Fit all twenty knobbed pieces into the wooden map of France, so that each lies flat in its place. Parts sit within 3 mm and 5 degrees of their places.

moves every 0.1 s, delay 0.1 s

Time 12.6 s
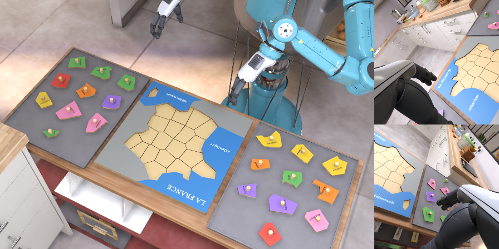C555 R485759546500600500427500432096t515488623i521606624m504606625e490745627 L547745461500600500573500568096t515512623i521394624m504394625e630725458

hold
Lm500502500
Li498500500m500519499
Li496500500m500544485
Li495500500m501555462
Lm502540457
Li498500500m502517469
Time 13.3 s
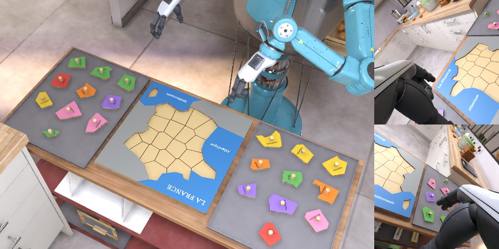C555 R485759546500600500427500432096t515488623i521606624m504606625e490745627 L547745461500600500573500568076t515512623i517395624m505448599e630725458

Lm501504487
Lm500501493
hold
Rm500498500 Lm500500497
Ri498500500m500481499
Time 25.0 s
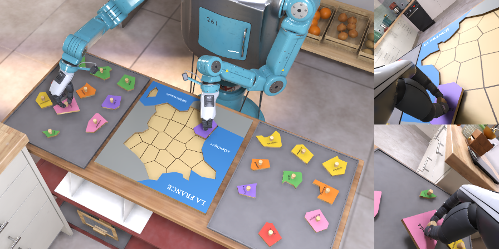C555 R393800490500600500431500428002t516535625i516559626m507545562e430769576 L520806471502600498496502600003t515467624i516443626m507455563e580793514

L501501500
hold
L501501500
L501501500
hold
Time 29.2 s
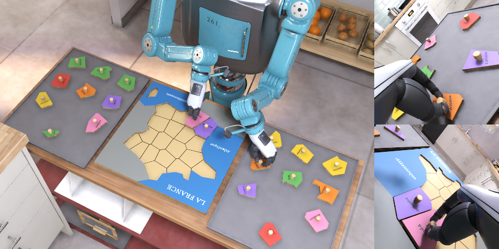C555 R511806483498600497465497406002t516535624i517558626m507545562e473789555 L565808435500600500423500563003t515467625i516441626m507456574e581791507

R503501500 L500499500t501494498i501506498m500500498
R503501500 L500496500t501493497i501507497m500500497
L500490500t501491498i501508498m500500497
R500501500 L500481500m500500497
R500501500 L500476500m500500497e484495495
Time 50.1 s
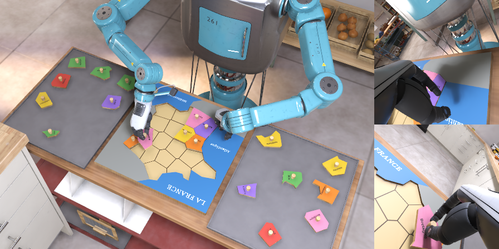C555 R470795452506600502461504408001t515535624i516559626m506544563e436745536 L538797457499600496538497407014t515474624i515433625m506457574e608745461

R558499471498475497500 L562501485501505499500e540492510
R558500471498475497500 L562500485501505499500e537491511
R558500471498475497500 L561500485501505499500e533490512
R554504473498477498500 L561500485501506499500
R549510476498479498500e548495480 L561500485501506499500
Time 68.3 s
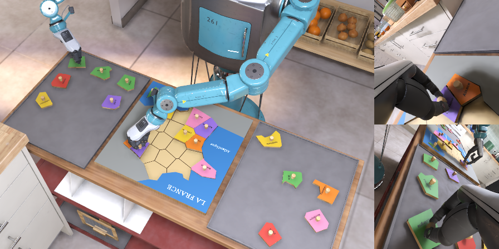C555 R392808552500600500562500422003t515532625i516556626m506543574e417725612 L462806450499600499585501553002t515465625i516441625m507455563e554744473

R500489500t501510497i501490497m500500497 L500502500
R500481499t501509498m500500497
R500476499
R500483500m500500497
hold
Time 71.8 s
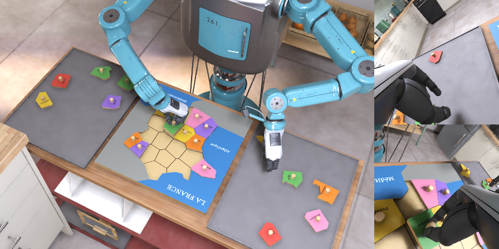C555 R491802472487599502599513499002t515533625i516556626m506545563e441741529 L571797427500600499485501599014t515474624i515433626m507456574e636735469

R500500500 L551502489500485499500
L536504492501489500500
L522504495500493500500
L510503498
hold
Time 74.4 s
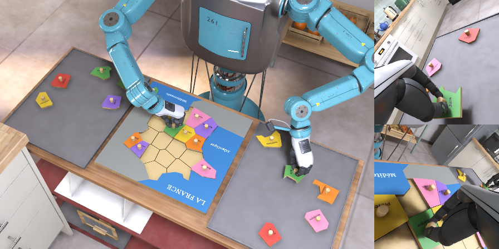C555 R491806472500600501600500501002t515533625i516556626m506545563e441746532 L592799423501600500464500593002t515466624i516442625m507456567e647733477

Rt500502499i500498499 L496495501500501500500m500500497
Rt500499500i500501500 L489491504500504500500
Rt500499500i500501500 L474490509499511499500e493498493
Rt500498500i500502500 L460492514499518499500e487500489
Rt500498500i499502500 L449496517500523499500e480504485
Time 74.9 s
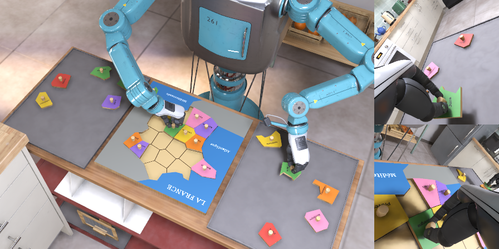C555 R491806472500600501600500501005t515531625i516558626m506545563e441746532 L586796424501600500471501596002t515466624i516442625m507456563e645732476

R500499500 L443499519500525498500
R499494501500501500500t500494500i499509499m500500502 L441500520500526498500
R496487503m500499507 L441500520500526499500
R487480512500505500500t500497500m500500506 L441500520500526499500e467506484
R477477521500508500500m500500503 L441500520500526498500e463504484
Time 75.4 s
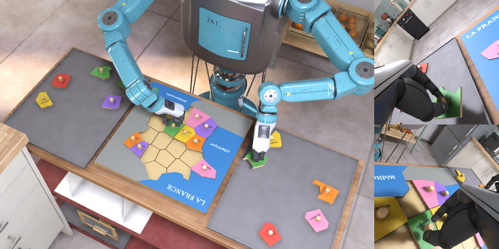C555 R490804472500600500600500500014t515526625i515565626m507544565e439745533 L557795434504600498516501599002t515466624i516442625m507456563e632736467

R466484531500512500500t500501500m500498504 L440499521500526498500e461503485
R459494538500515499500m500499505 L441500521501526498500e460503487
R456500541500516499500i500499500m500500505 L441500520501526498500e458501489
R456500541501515500500m500500502 L441499520501526499500
R456501542501515500500m500501501e479488559 L441500520501526499500
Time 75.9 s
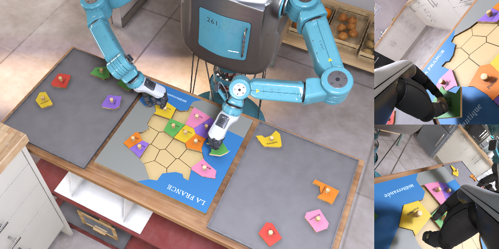C555 R472797489500600499597500478014t515526625i515568625m507543573e421740556 L525795445507600497560499580002t515466624i516442625m507456563e610738460

R455501541500516500500e484486560 L441500520501526498500
R455500541500516499500e490487559 L441499520501526498500
R456500541501516499500e495485558 L442500520501526498500
R456500541501516500500 L442500520501526498500
R456501541501515500500 L443501520502526498500
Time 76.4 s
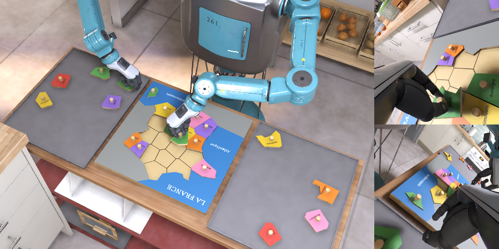C555 R449797511501600500587499450014t515526625i515567625m507544574e413733588 L494795456509599495590494542002t515466624i516442625m507456563e584737459

R455500541500515500500 L448507518502523499500
R456500540500515500500 L456514514501519499500
R460501538500515500500 L473517509500512499500
R465502533500513500500 L488515504500505500500
R475503523501509501500 L498510500t502493498m500499500
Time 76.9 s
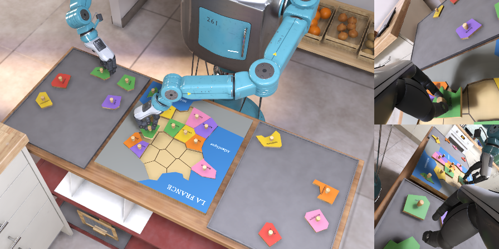C555 R426797532501600500569499428014t515526625i515567625m507544574e417724613 L469800464511599493599489506002t515466624i516442625m507456563e559739468

R485504513501505501500
R493503506 L500501499
hold
R500500500500500500500
hold
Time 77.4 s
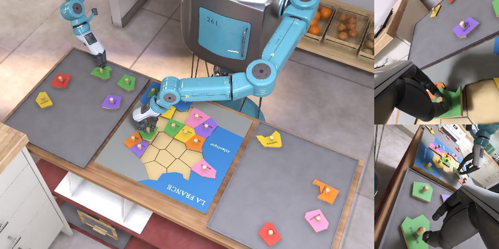C555 R418799539500600500563500422014t515526625i515567625m507544574e419721617 L469802464511599493599490505002t516466624i516442625m507455563e559741469

R500502500 L500500500500501500500
R500510500 L501501499500503500500
R501518500t500503500i500497500 L501503499500504500500
R501520500t500506500i500495500 L500504499500503500500
R500517500i500495500 L500505501
R500511500t500505500i501494500 L499504501
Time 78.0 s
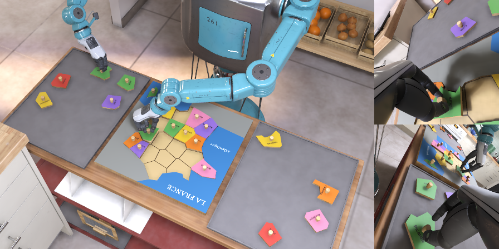C555 R418805539500600500563500422011t515529625i515565626m507544574e419723615 L469803464510599493599490501002t516466624i516442625m507455563e559741470

R500506500t500505500i501494500 L499503501
Rt500505500i501494500 L499503501502500502500
R500501500t500503500i500498500 L501503500503500505500
Rt500504498i500495498 L502503498503500506500
R500500500t501508497i501492497m500500497 L502503498502500505500
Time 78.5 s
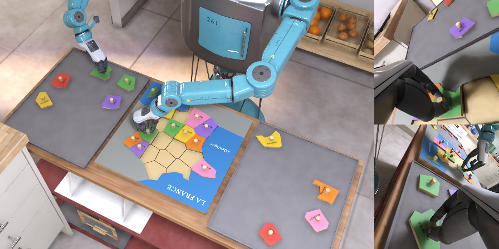C555 R418808539500600500563500422002t515534625i516559626m507544574e418724614 L468805464507600495600493500002t516466624i516442625m507455563e560743470

R500496500 L502503500502500504500e508502497
R500489500t501509498i502492498m500500497 L501502500502500504500
R500480500m500500497 L501501499
R500476500m500500497
R500483500t501508498i501491497m500500497
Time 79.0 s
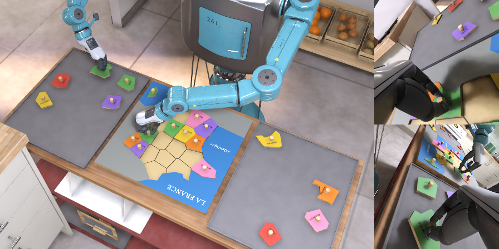C555 R418805539500600500562500422001t515535624i516558626m507544571e419722616 L469807464500600498600500500002t516466624i516442625m507455563e564745468

R500494500
Rm500500497
hold
R501499499 Lt500494498i501506498
R503495495500501499500m500500497 Lt500498500i500502500
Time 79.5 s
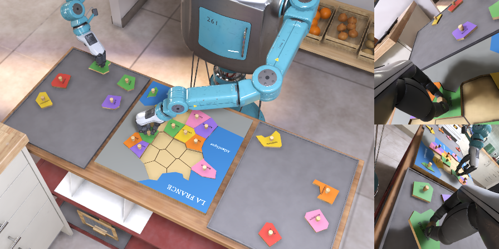C555 R418799539500600500563500422001t515535625i516558626m507544566e419721617 L469807464500600498600500500002t516466624i516442625m507455563e564745468

R506491489500503500500 Lt500501500i500499500
R513491474500505500500 Lt500501500i500499500
R521493459500508500500 Lt500502500i500498500
R527496448500510500500 Li500498500
R530498444499512500500 L500499500
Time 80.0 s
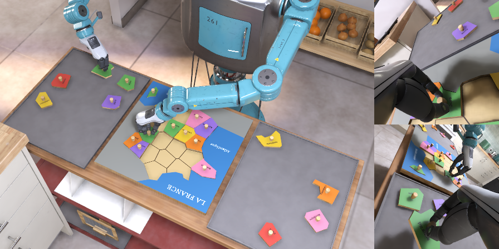C555 R424796529500600500557500418001t515535625i516558626m507544563e417723613 L469807464500600498600500500005t515468624i516440626m507455563e564745468

R532499443499512500500e490516457 L501493500t500506500i499493500m500501503
R531499442499512500500e493516451 L505486498500499500500t500505500
R531499441499512500500e497518446 L516479490500496500500m499501507
R531501442499513500500e501517444 L529476483500492500500m499500505
R531500442499513501500 L542484475500489500500m500500503
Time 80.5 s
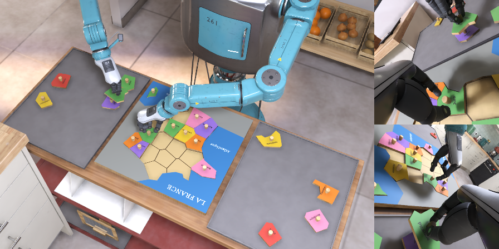C555 R440795498500600500538500408001t515535625i516558626m507544563e413733589 L472801462500600498600500503013t515473624i515433626m507456567e567742465

R531500442499512500500 L550494470501486500500m500500502
R531500442499512500500 L554499468501485500500m500500502e553496490
R530500442499512500500 L555500469500485500500m500500502e552495494
R530500442499512500500 L555500469500486500500m500500502e550496498
R530501443500512501500 L554501469501486500500m500500502e548497501
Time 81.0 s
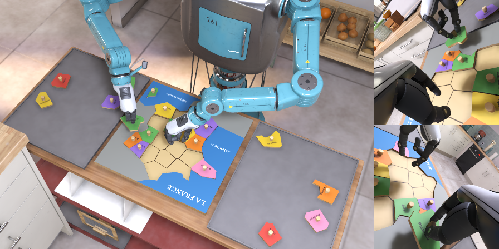C555 R455795470500600499519499402001t515535625i516558626m507544563e421740557 L495797449499600498597501524014t515473624i515432626m506456571e593739459

R531501443500513501500 L554501469501485500500m500500502e545496504
R530502443499512500500 L554501468500485499500m500500502e543495507
R527508448499511500500 L554500468500486499500e540494509
R522517457499509500500 L554500469500486500500e538494510
R514521473499506501500 L554500469500485500500
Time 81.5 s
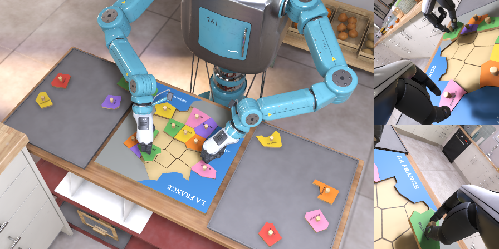C555 R471795440500600499498499400001t515535625i516558626m507544563e443743529 L524797432500600498587501550014t515473624i515432626m506457574e617737461

R505519488 L554500468500485500500
R500512497 L554499468501485500500
R499505500500501500500 L554500469501486499500
L554500468500486499500
L554500468500485500500e518492510
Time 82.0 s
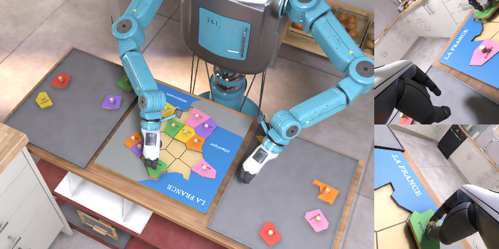C555 R476803430499600498490498401001t515535625i516558626m507544563e453746523 L556797414500600500568500573014t515473624i515432626m506457574e634734468

L555501469500485500500
L555500469500485500500
L554500469500485499500
L553500468500485499500
Rt502508497m500501500 L550501471500487500500
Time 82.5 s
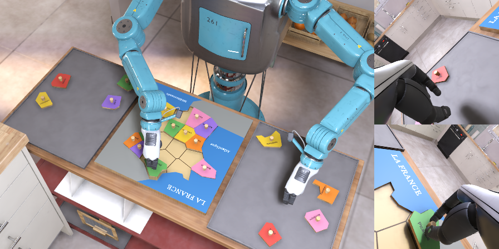C555 R476803430499600498489498401001t515535625i516558626m507544563e453746523 L585797397500600500546500589014t515473624i515432626m506457574e641732473

L544502474500488500500
L532503481499491499500
L519504489499495499500
L508503495
L502501499500499500500
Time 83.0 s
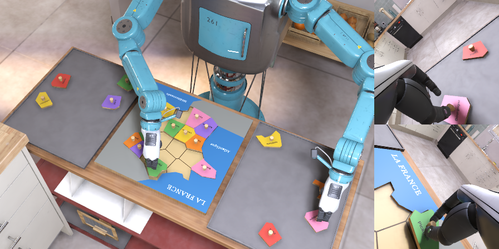C555 R476803430499600498489498401002t516535624i516558626m507545563e453746523 L604798386500600500529500596014t515473624i515432626m506457574e641733473

L500500500
hold
R500500500500499500500 L500502500
R500500500499496501500 L499510500e497500498
R500500500498494501500 L499519500t500497500i500504500
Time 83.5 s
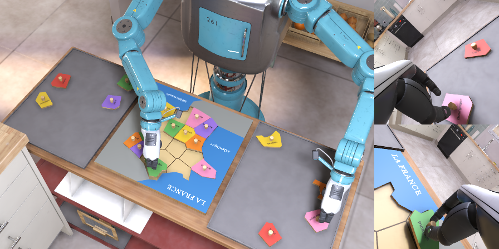C555 R476803430499600498490498401002t516535624i516558626m507545563e453746523 L606799385500600500528500596014t515473624i515432626m506457574e641733472

R500502500498495501500 L499520500t500495500i501507500
R500503500 L500517500
R500504500 L501511500t500496500i501507500
R500505500 L500506500t499496500i500506500
R500505500 Lt499496500i500506500
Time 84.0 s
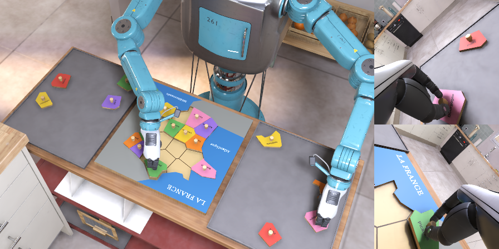C555 R476804430498600496496496400002t516535624i516558626m507545563e452746524 L606807385500600500528500596006t515469624i516439626m506457574e638736471

R500504499 Lt499500500i500503499
R500502498 Lt501496499i501506498m500500499
R500501497 L500500500t502492497i502509496m500500497
R499500497 L500496500i501508497
R499500498 L500489500t501491497i501509497m500500497
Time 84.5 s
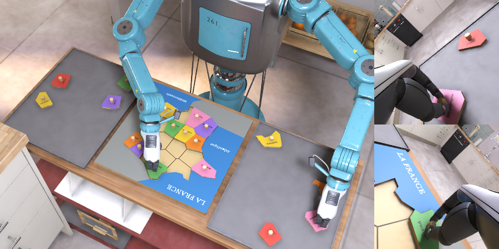C555 R476806429498600496496496400002t516535624i516558626m507545563e453747523 L605808385500600500528500596002t515467624i516443626m506457573e638736471

R500501499 L500480500i501508498m500500497
R500502500 L500476500m500500497
L500483500
Lm500500497
hold
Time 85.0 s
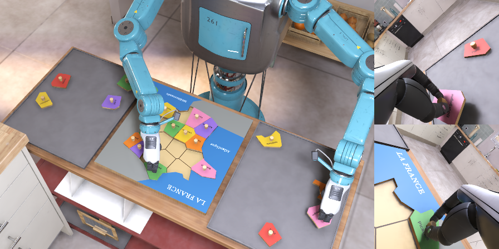C555 R476807429498600496496496400002t516535624i516558626m507545563e454747523 L606800385500600500528500596002t515467624i516443626m507456569e641733472

hold
Rt500504499i500496499 L496495502500501500500i502509497m500500497
Rt500500501i500499500 L490490506500502500500
Rt500499500i500501500 L477489514500505500500
Rt500499500i500502500 L463492522500508501500i501509497m500499498
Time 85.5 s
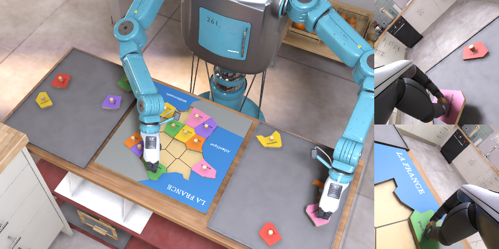C555 R476807429498600496496496400003t516534625i516559626m507545563e454747523 L604797386500600500530500596002t515467624i517443626m507456565e641732473

Rt500498499 L453496527500511501500
R500499500t500501500i500499500 L448499530500512501500e497498497
R500493501t500496500i500504500 L446500532500512501500
R499486505500502500500t500494500i500507499m500501503 L445500532500512501500
R494479517500509500500i499507500m500499507 L446500532500513501500
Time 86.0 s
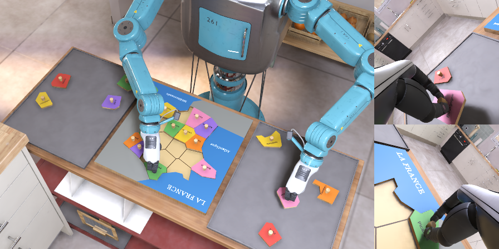C555 R476806429498600496496496400006t516532624i516561626m507545563e453747523 L579795400499600499547501588002t515467624i516443626m507455563e641731472

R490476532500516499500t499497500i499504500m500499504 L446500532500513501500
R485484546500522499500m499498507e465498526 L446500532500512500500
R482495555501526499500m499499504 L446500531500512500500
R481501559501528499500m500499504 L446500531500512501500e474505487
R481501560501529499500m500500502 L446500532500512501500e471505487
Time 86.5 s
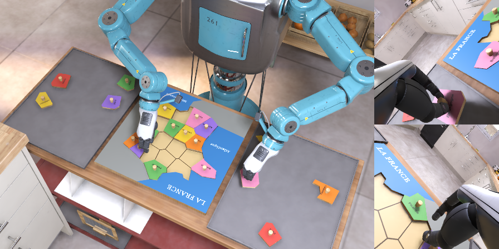C555 R470797447498600496466495406014t515527624i515567626m506543572e438746534 L550795417498600499566502575002t515467624i516443626m507455563e632735467

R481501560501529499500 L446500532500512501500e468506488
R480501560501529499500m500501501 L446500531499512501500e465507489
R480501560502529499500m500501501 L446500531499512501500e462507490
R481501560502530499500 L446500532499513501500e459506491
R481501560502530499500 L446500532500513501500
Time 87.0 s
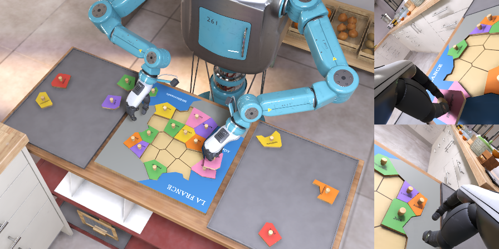C555 R459797479499600496423496436014t515527624i515568626m506543574e428751550 L521795434497600498581504559002t515467624i516443626m507455563e614738461

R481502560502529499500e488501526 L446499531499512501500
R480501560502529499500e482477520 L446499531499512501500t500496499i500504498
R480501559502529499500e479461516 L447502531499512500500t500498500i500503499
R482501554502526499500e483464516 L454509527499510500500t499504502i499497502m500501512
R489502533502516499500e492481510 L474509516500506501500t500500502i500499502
